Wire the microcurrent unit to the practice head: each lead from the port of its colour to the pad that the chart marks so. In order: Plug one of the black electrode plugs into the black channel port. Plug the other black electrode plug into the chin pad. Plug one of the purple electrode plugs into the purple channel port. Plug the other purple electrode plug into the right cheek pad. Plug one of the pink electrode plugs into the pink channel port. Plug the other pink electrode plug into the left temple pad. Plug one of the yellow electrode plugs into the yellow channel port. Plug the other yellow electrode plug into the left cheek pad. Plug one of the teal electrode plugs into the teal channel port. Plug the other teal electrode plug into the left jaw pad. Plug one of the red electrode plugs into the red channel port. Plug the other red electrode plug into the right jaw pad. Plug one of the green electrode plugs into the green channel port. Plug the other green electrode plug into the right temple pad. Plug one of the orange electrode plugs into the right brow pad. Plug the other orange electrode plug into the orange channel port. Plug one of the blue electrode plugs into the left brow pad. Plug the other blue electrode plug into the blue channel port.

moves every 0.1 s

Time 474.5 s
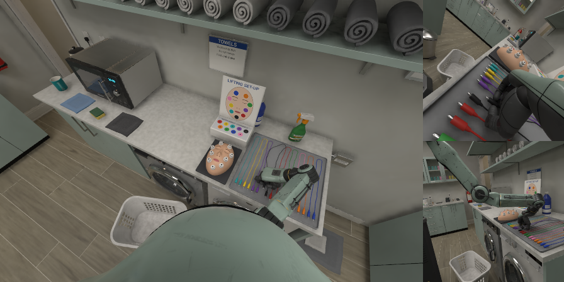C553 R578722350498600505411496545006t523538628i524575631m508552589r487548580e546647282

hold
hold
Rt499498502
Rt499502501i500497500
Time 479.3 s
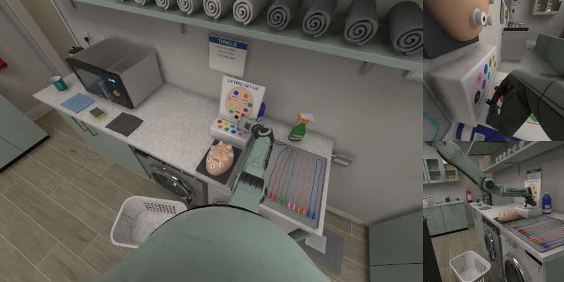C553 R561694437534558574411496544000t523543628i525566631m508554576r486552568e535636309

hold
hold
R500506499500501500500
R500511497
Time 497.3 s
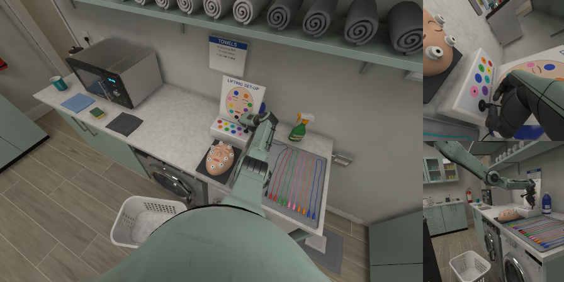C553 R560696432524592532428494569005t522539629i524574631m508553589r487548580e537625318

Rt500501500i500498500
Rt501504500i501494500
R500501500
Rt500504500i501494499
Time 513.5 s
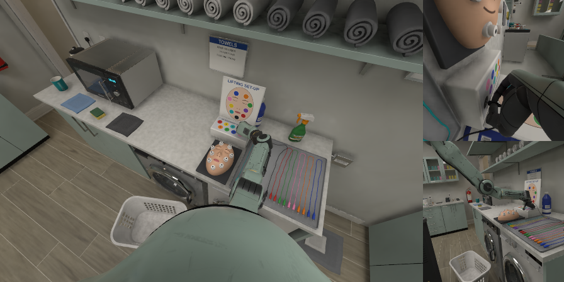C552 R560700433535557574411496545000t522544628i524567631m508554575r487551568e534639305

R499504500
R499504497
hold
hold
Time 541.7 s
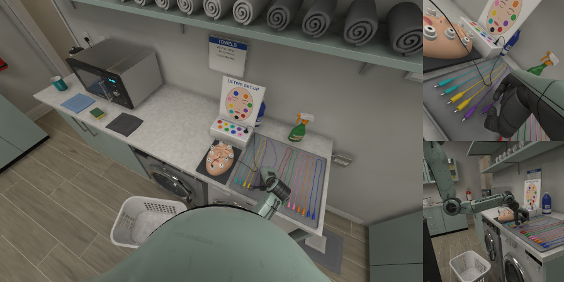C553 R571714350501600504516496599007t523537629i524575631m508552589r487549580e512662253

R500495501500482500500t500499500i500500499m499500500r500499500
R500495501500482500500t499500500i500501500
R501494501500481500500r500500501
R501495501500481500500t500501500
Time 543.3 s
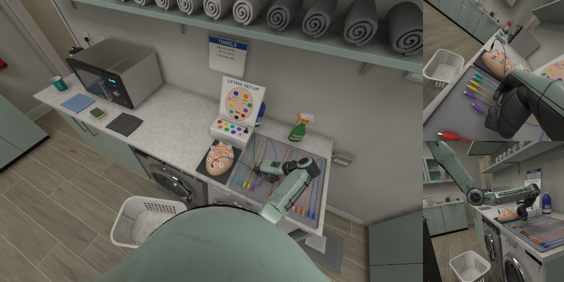C553 R573708354498600504417496556007t522538629i524575630m507552589r487548580e539651278

R500506502500492500500
R500503501
hold
hold
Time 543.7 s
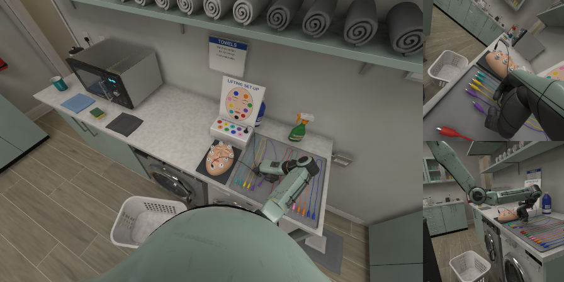C553 R573710355498600505415496552007t522538629i524575630m507552589r487548580e541649281

R499511496500504500500
R498522493500508500500
R498524492500509500500
R498521493500508499500
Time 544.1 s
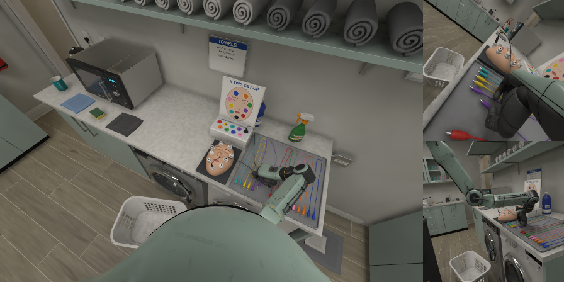C553 R572718352498600504421496561007t522538629i524575630m507552589r487548580e539652277

R499517496500505499500
R499513499
R500509500
R500506500
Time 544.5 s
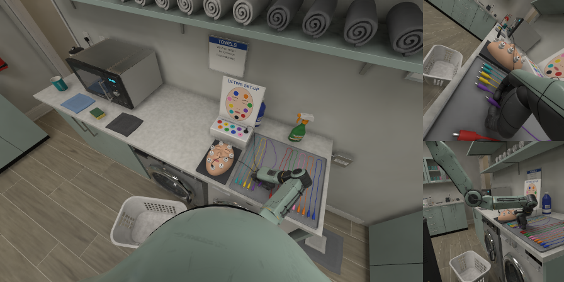C553 R572723351499600505422496563007t523538628i524575630m507552589r487548580e538653276

hold
hold
Rt500502501i500497501
Rt499503501i500496501
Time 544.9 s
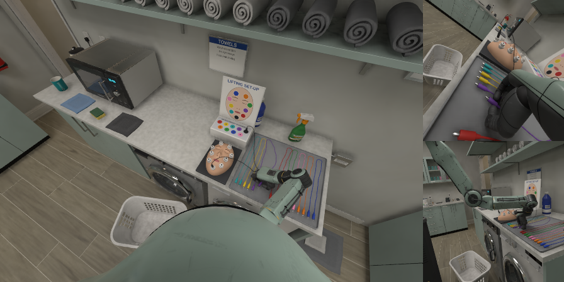C553 R572723351499600505422497563005t523539628i524574630m507552589r487548580e538652276

Ri500496501
Rt500503500i501496500
Ri500495500
Rt500503500
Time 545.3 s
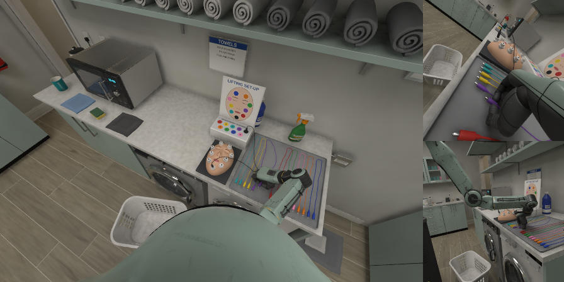C553 R572723352499600505422496563000t522542628i524569630m507552589r487548580e538652276

Rt500499500i499500500
Rt500502499i500498499m501500498r500500498
Rt501504498i501496498m501500496r500500496
hold
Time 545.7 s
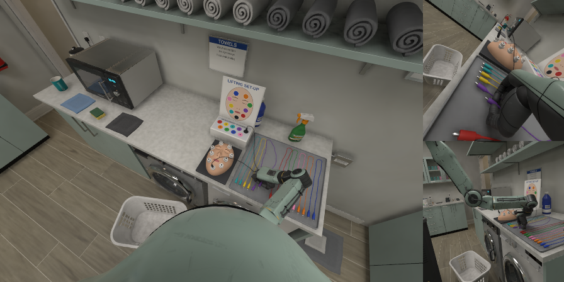C553 R572723351499600505422496563000t522542628i525569629m508552586r487548577e538652276

R500501499m500500496r500500496
R500497499m500500496r500500497
R499493500i500497499m500500496r500500497
R500490500m500500496r500500497
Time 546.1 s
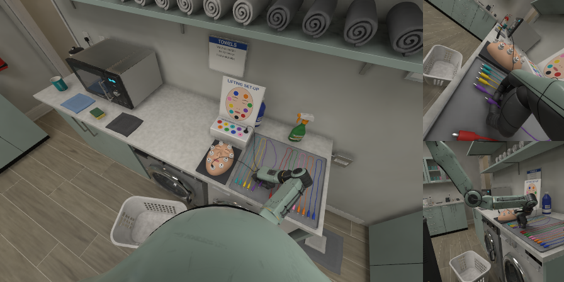C553 R572721351499600504422497563000t522543628i525568630m508552582r487548573e537653275

R500489500
R500489500i501496499m500500496r500501497
R500492500
Rm500501497r500501497
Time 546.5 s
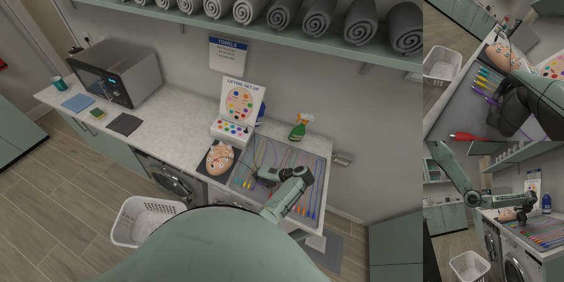C553 R572717351499600505422497563000t522543628i525568630m508552577r487549570e537653275

R500499500
Rm500502499r500501498
hold
Rr499502499
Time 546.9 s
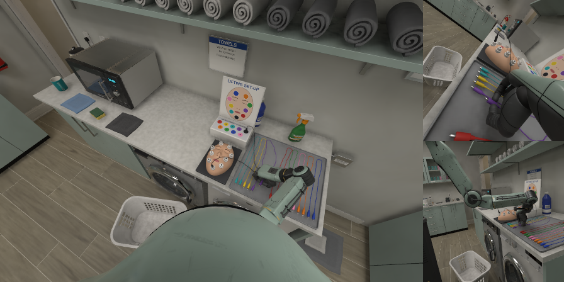C553 R572717351499600504422497563000t522543628i525568630m508554576r487551568e537653275

R500499501t501505498i501495498
R497491511502502497500t502511495i502490495m500499502r500500502
R494481523505505494500t503518491i503484490
R492475532507507491500t503521489i503482488m500500501r500500501
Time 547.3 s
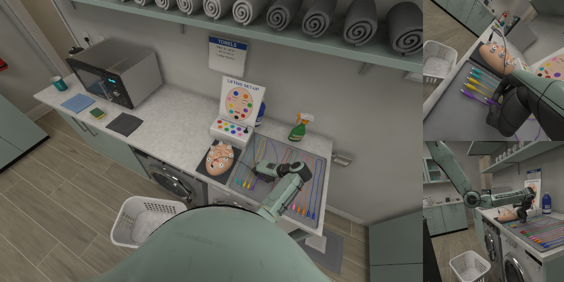C553 R571712358506599509426498567000t522544628i525567630m508553578r486551569e534654275

R490474538508507489500i503481488m500500499r500500499
R489474542508507489500
R489475544509507489500m500500499r500500499
R490477544509507489500
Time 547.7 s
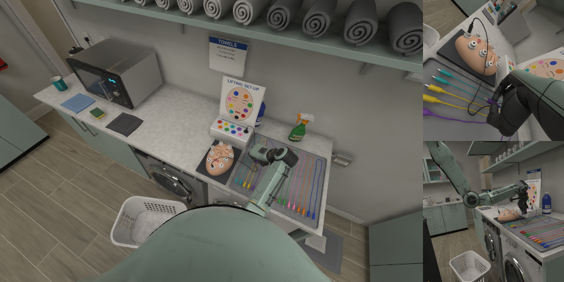C553 R567700378524595519433502575000t522545628i525568630m508554576r486551568e528655277

R490478544509507489500
R489478544509508489500
R489479545509508488500
R489480546509507488500
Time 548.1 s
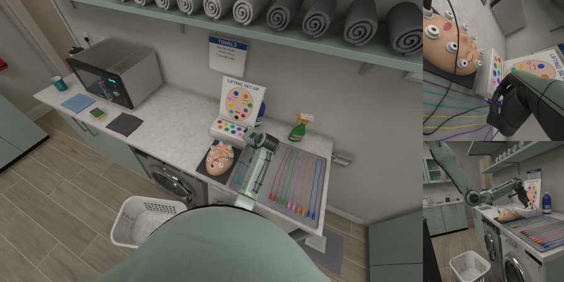C553 R563690398543586527443503582000t522545628i525568631m508554576r486551568e524654283

R489482546509507489500
R490483547509507489500
R490485548508507488500
R489488548508507488500
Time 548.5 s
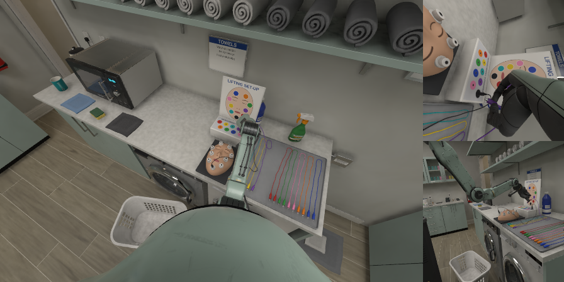C553 R559682419560574531453501588000t521545628i525568631m508554576r486551568e520650293

R489492548509507488500
R491502541508506490500
R493512530506505492500i504480487
R495517523505504492500
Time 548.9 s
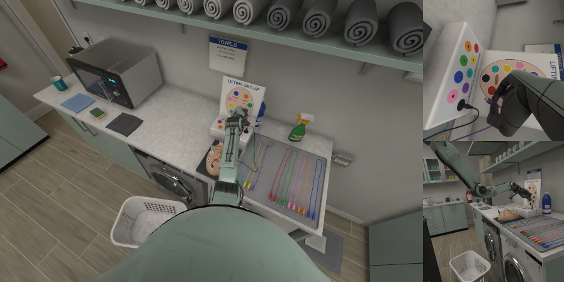C553 R556684435572562531462498592000t521545628i525568631m508554576r486551568e516643305

R496524516504503494500
R498534506
R499530500501500499500
R501515499
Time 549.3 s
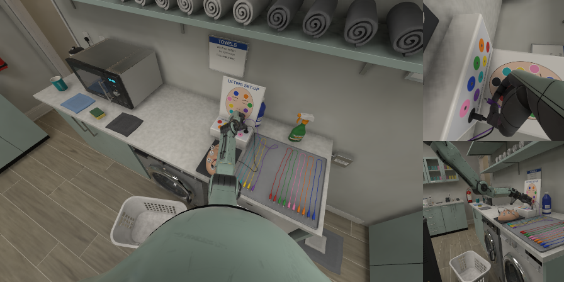C553 R555695438575558531464497593000t521545628i524568631m508554576r486551568e515639310

R501504499
hold
hold
hold
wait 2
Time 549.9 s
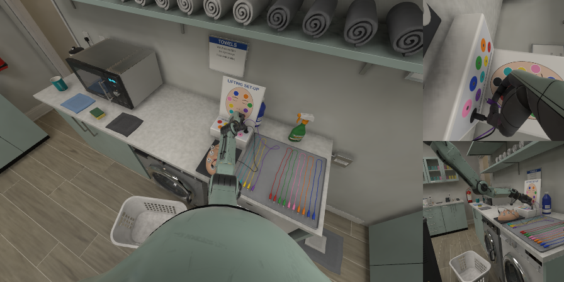C553 R555695438575558532464496593000t521545628i524568631m508554576r486551568e515639310

R498507501
R497513503
R497513502t505519490i505480485
R498509500
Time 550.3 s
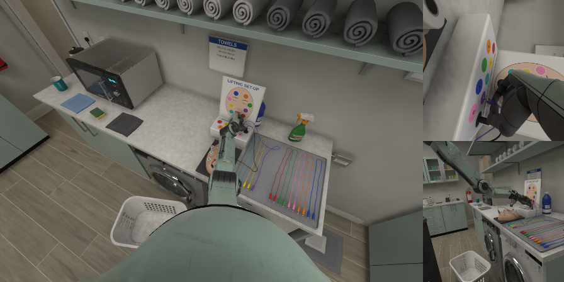C553 R554699439575558532464497593000t521545628i524568631m508554576r486551568e514637313

R499505498
R498505497
R498504497500500499500
R497504496
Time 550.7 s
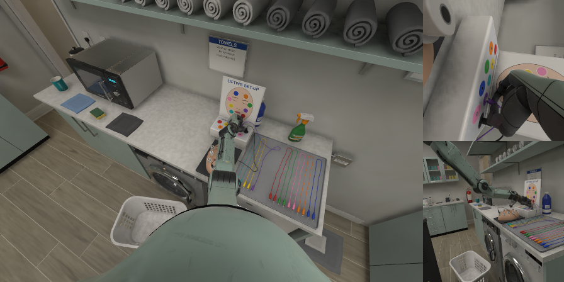C552 R554700439576557532463496593000t521545627i524568631m508554576r486551568e514638313

R495504496
R492504495
R491504494
R491504493
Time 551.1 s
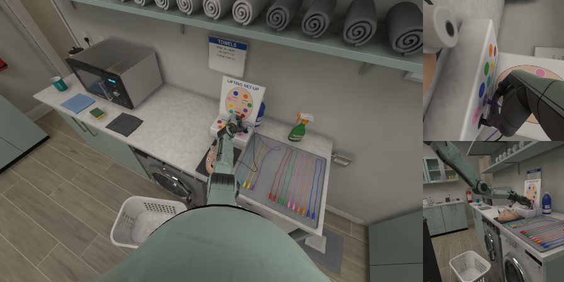C552 R552700438576557532464496593000t521545628i524568631m508554576r486551568e513639311

R490504493
R490504494
R496505497
R501505500
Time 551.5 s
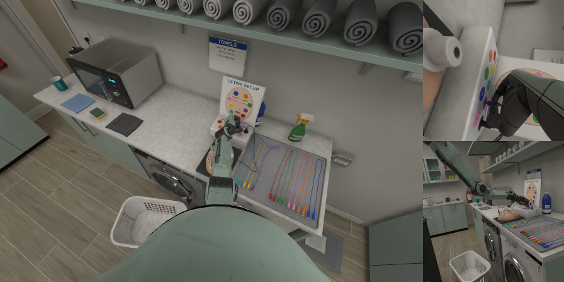C553 R549699437576557532463496593000t521544628i524568631m508554576r486551568e512641309

hold
R499505498
hold
hold
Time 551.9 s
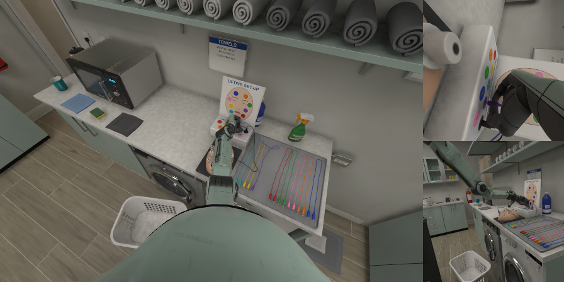C552 R550699437576557532463496593000t521544629i524568631m508554576r486551568e512640310

hold
hold
Rt506521488i505478484
R499507498
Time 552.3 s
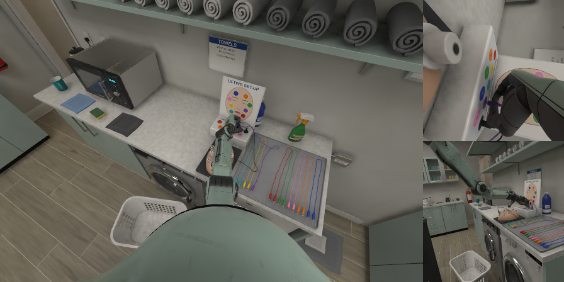C552 R550699437576557532463496593000t521544629i524568631m508554576r486551568e512640310

R499510497
R498513497
R498515497
R498516496
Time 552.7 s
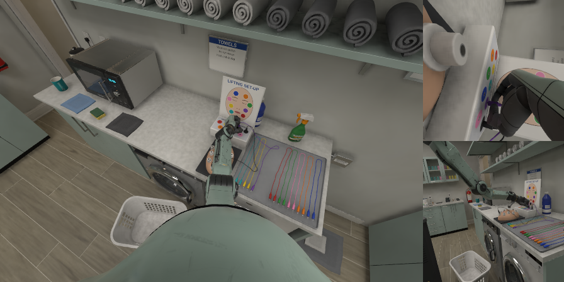C552 R550701438576556533463496593000t521544628i524568631m508554576r486551568e512639311

R499517496t505522486i505478485
R499516497
R498513496
hold
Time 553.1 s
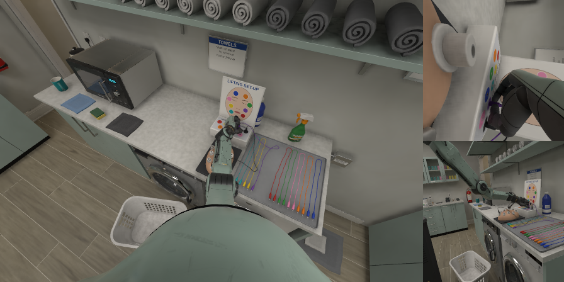C552 R549702438576557533463495593000t519545628i524568631m508554576r486551568e512639312

hold
R499506497
R500501498
R500499498
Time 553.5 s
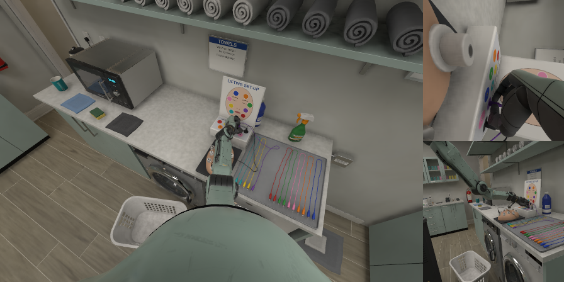C553 R550702437576557532463496593000t519545628i524568631m508554576r486551568e512640310

R499498498
hold
R499498499
hold
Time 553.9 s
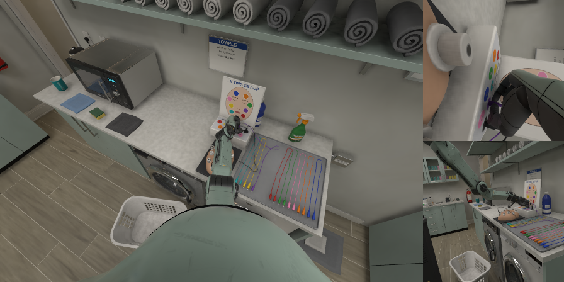C553 R550702437576557532464497593000t520545628i524568631m508554576r486551568e512640309

hold
hold
R499500498t503513493i503487492
Rt500501499i500499499
R499501498t500499500i499500500
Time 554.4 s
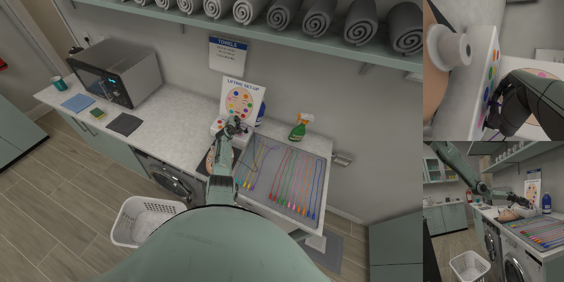C553 R550702437576557532463496593000t520545628i525569632m508554576r486551568e512640309

R499499499i499501500
R500487500t500498500
R501474499i500501499
R502473494499498503500t500495500i500504499
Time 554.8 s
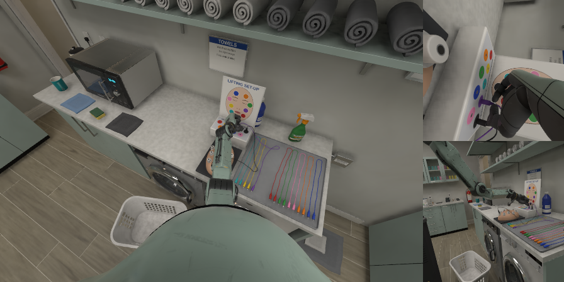C553 R549695436575558532463497593000t520543628i524570631m508554576r486551568e512642307

R503477489497496505500t500497500i499504499m500499504r500499504
R503480488497495505500t501498501m500500507r500498507
R502480488497495505500t502499501m500500507r500497508
R504485480496495506500m499500507r500499506
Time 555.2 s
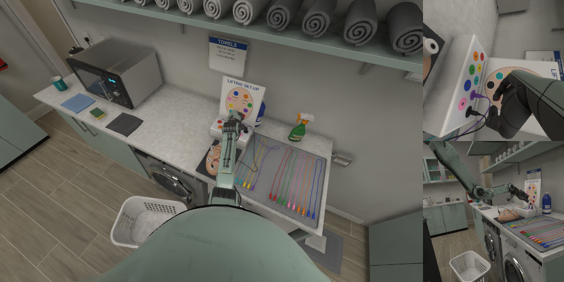C553 R550686430567565535456497590005t522539629i524574631m508553583r486548576e514646301

R506490470495493508500t501500500m499499506r500500505
R507494462495491509500r500500503
R509497455494490511500
R510501450492489513500i500499500m500500502
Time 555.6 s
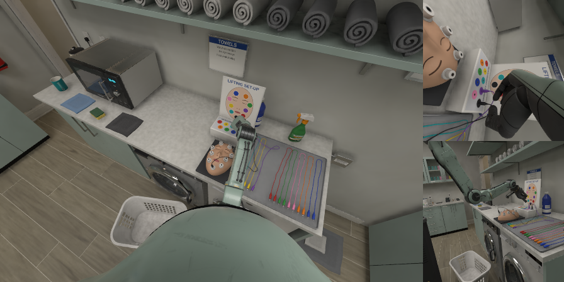C553 R553684413551577538444497583005t522539629i524574631m508552588r486548579e518652289

R510505449492489513500
R510508449492489513500
R510511450491489513500
R511513450491488514500
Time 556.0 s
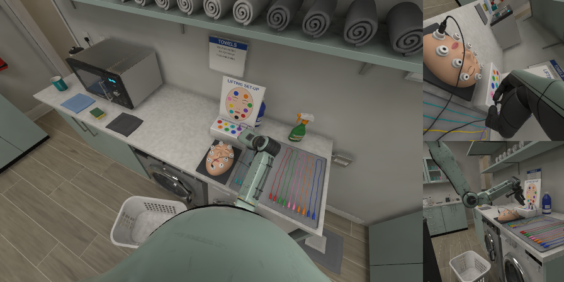C553 R555688390529589536430494571004t522539629i524574631m508552590r486548579e523656278

R511514450491488514500
R511516451491489513500
R511518451491489513500
R510520452490489514500
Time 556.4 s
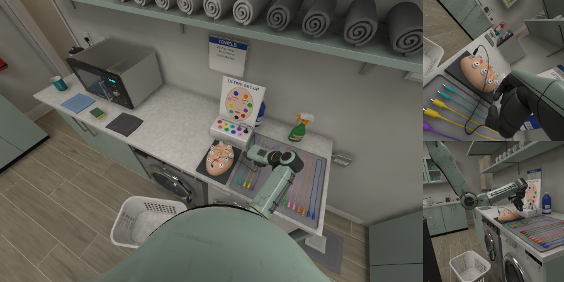C553 R559694368504596529420486558004t522539629i524574631m508552590r486548579e528656273

R510523454490488514500
R511526457491488513500
R510529467492490511500
R508531478493493509500
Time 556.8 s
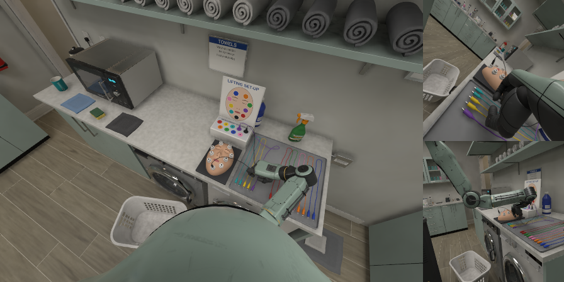C553 R562706351483597518415476546004t522539629i524574631m508552590r486548579e535654274

R505521489495496505500
R501508497
hold
hold
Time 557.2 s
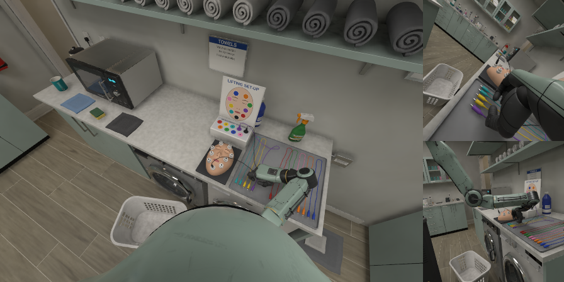C553 R562710349479597515414475545004t522539629i524574631m508552590r486548579e539652275

R500500499
hold
R500502499t500498500i500502500
R498509497499504499500
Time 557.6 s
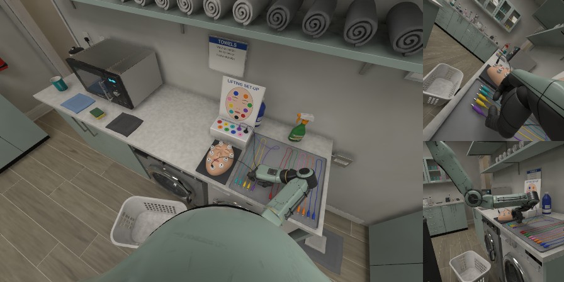C553 R562711349480597514415476546006t522539629i524575631m508552590r486548579e539652275

R497516494498507497500
R496517492498508497500
R496516493499507497500
R498514496499504498500
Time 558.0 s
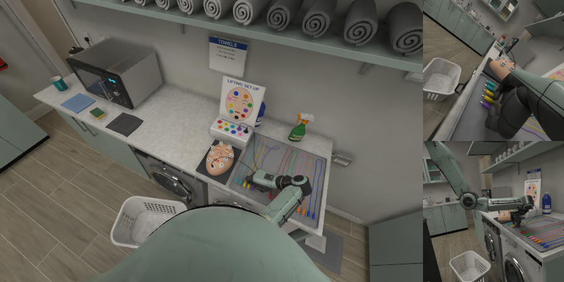C553 R561718346486598514419480556007t522538629i524575631m508552590r486548579e533655270

R499512499
R500509501
R501506500
R503504497500500499500
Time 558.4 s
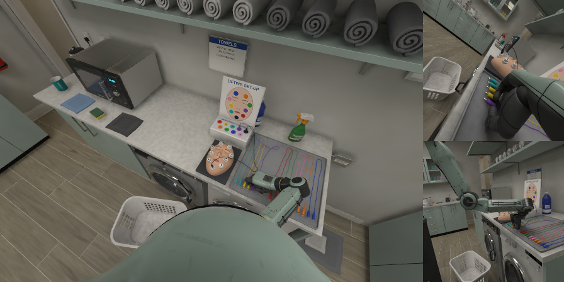C553 R561721346486598513419481556007t522538629i524575630m508552590r486548579e533655270

R506504495499500498500
R507503495497500496500
R507501496496500494500
R506503496495500493500
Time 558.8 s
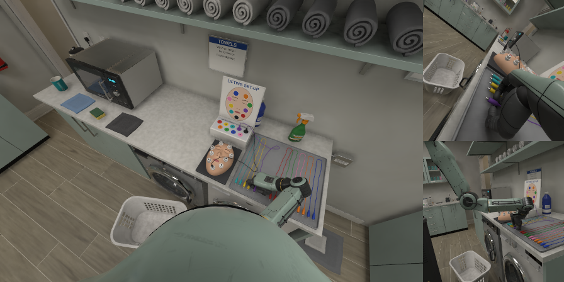C553 R565722343492599509418488557007t522537629i524576631m508552590r486548579e533656270

R506505496494500492500
hold
R500505499498500498500
hold
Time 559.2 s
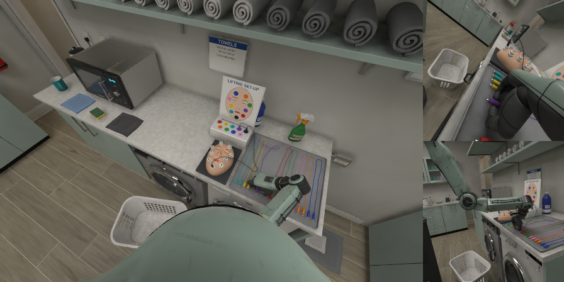C553 R566723343498600505418496557007t522538628i524575630m508552590r486548579e532656270

hold
Rt500501501i500499501
Rt500505501i500496501
hold
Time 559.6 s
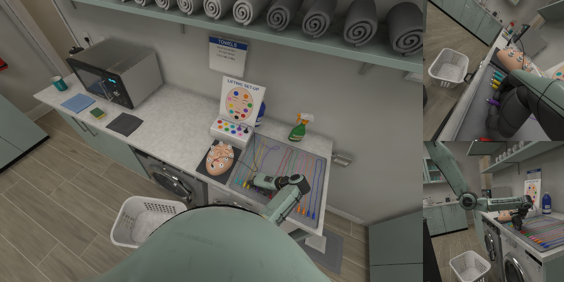C552 R567723343498600505418496557003t522540629i524573630m508552590r486548579e532656270

Ri500495500
Rt500502500i500495500
Rt500498500i500499500
Rt500500499i500499499m500500499r500500499
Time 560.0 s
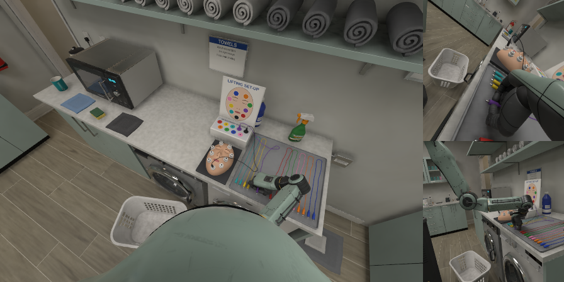C553 R567723343498600505418496557000t522542628i524570630m508552590r486548579e532656270

Rt501502498i501498498m500500496r500500496
R500502499
R500499499t500503499i500497499m500500496r500500496
R499495499i500497500m500500496r500500497
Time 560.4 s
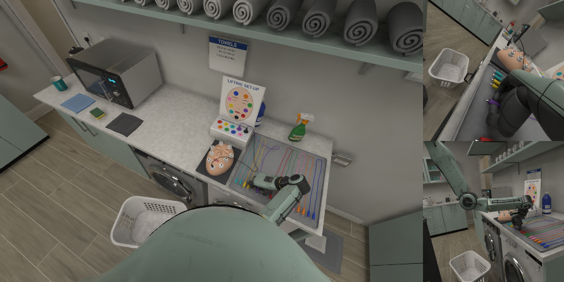C553 R566723342498600504418496557000t523542627i524569629m508552585r486548575e532656270

R500491500r500500497
R500490500t500503499m500500496r500501497
R500489500i501496498m500500496r500501497
R500490500t501504499r500501497
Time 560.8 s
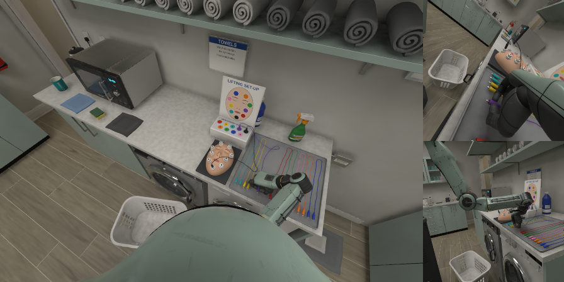C553 R566718342498600505418496557000t522543628i525569630m508552580r486549571e532656269

R500494500m500500496r500501497
R500498500
Ri500496499m500501498r500501498
Rm500502499r500502499
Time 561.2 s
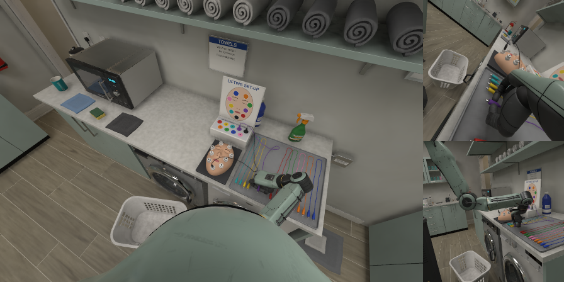C553 R566717342498600504418496557000t523543628i524569630m508553577r486551568e532656269

R499499500t500505498i501495498r500501500
R495488504505499498500t501511495i502490494m500500502r500500502
R490475508511499496500t502518491i504483490
R484469513515499495500t502520489i504481488m500500501r500500501
